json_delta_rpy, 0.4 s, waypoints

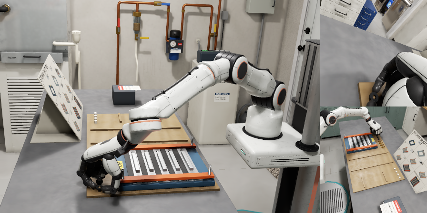R 769 366 6, 1 0 -100, 82 -57 1, 9, tips 25 44 155, 26 86 156, 9 61 105, -14 57 94, -30 56 85. Base. Camera 795 1361 645, -19 -92 -34, -98 18 5

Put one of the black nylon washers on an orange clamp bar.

{"arm": {"position": {"x": -1.6, "y": 0.0, "z": -3.9}, "rotation": {"roll": -0.1, "pitch": 0.4, "yaw": 0.0}, "grip": 0.05, "thumb": {"thumb_x": 0.0, "thumb_y": 0.7, "thumb_z": 0.1}, "index": {"index_x": -0.9, "index_y": -3.7, "index_z": 0.2}, "middle": {"middle_x": -0.2, "middle_y": 0.7, "middle_z": -0.4}, "ring": {"ring_x": -0.4, "ring_y": -0.1, "ring_z": -0.4}, "little": {"little_x": 0.5, "little_y": 0.1, "little_z": 0.1}}, "base": {"forward": -0.1, "left": 0.0, "turn_left": 0.0}}
